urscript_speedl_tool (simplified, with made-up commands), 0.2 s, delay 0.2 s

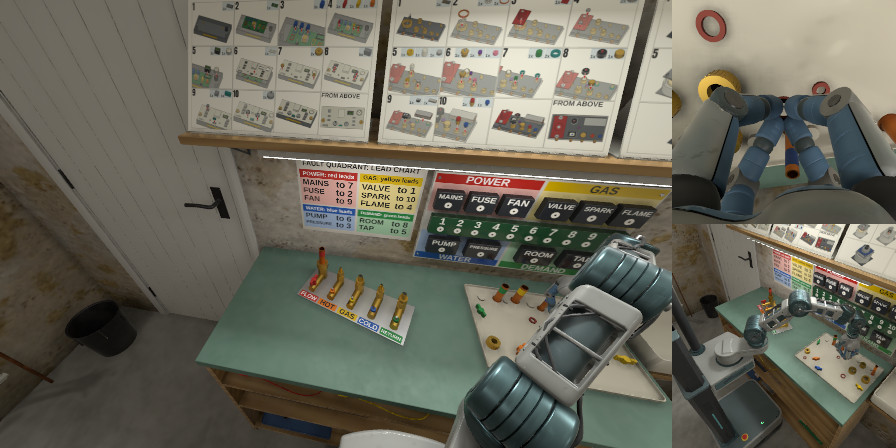R 686 670 413, 0 100 0, -39 0 92, 8, tips 0 -14 158, 14 0 158, 0 13 158, -13 0 158. Base. Camera 736, 0 61 79, 100 0 0

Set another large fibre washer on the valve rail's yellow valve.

speedl(in_tool([0.183, 0.120, -0.033, -0.03, 0.03, 0.04]), a=5)
rq_move(255)
set_thumb([0.000, 0.000, 0.000])
set_index([0.000, 0.000, 0.000])
set_middle([0.000, 0.000, 0.000])
set_ring([0.000, 0.000, 0.000])
set_base([0.000, 0.000, 0.00])
